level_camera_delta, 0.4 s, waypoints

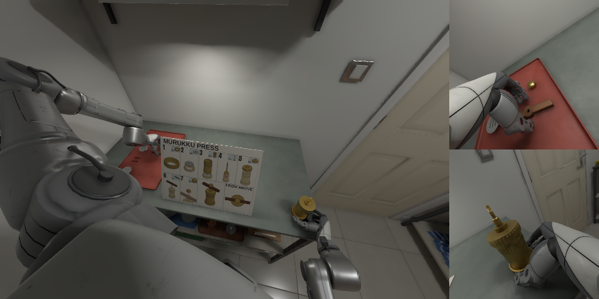R 333 667 245, -47 53 71, 84 1 55, 37, tips 13 15 134, 16 88 135, 7 48 68, -11 46 60. L -382 650 598, 1 100 0, -3 0 -100, 45, tips 14 -21 134, 26 -81 136, 7 -82 136, -11 -44 71. Base. Head 32 47. Camera 683, 0 73 68, 100 0 0

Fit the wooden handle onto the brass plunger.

R500503501500500499485t498526495i503472495m500500500r500500500 L500512500500500500483t501488498i499509499m500507498r500500498 B500500500
